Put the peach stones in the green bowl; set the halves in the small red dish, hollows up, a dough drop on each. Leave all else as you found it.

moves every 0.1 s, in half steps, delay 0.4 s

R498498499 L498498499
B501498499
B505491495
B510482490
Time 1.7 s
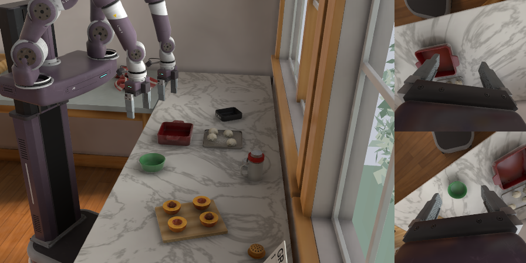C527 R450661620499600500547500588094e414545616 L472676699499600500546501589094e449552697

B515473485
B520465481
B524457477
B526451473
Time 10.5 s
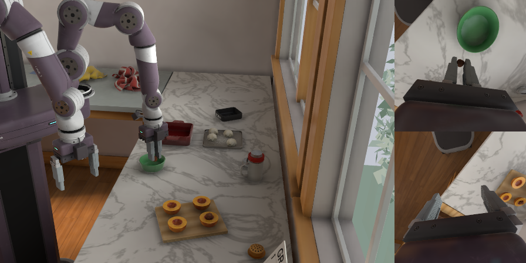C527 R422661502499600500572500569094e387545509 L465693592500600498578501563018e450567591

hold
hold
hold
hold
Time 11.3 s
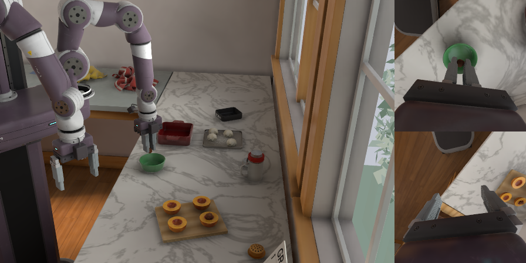C527 R422661502499600500572500569094e387545509 L460695608500600500578500563018e447568603

Re504500499 L502544499e512544507
Re504500499 L500538500e512538507
L498530501
L497518499
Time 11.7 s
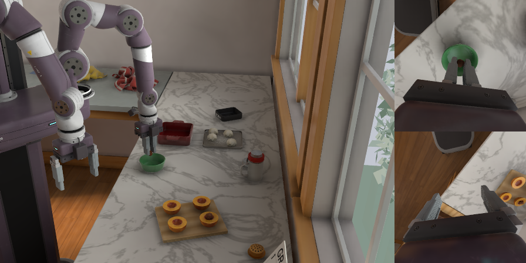C527 R422661502499600500572500569094e387545509 L460699608500600500578500563018e448573603

L497506499500500500512
L497500499
hold
hold
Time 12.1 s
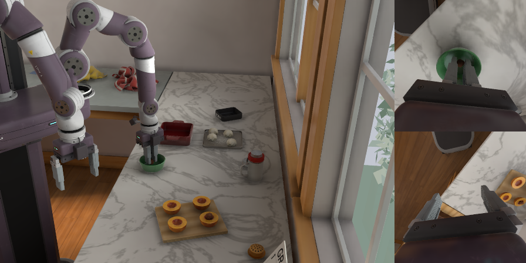C527 R422661502499600500572500569094e387544509 L461708608500600500578500563018e450581604

hold
hold
hold
hold
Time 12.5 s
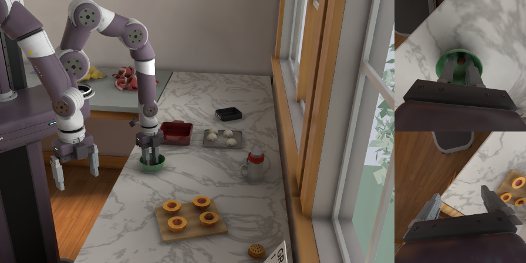C527 R422661502499600500572500569094e387544509 L461709608500600500578500563030e450582604

hold
hold
hold
hold
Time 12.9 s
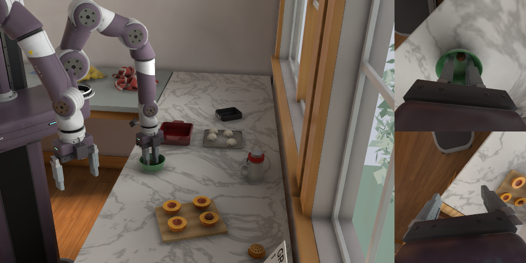C527 R422661502499600500572500569094e387544509 L461709608500600500578500563030e450582604

hold
hold
L497474499
L497450499
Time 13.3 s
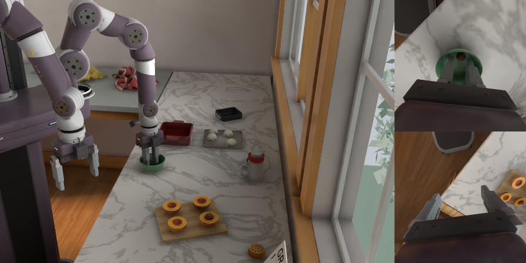C527 R422661502499600500572500569094e387544509 L461709608500600500578500563030e450582604

L499434496
L504432488500500500506
L517442467
L532458443
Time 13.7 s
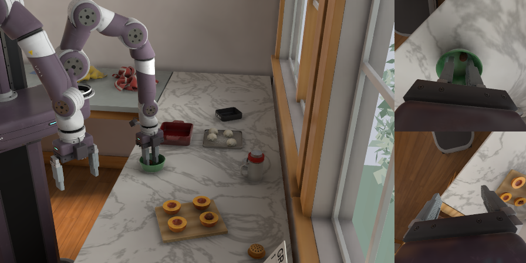C527 R422661502499600500572501569094e387544509 L461707608500600500578500563030e450580604

L545472423
L552484408
L556490403
L553492403
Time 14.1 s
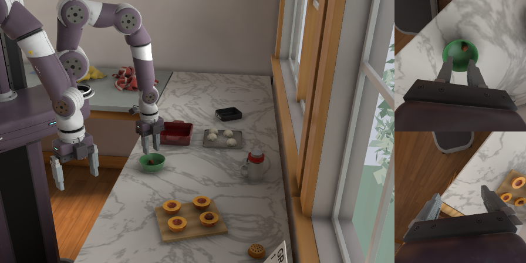C527 R422661502499600500572501569094e388544509 L462694605500600500578500563036e446569599

L553490403
L555492402
L553496403
Re502500499 L553498403e516526449
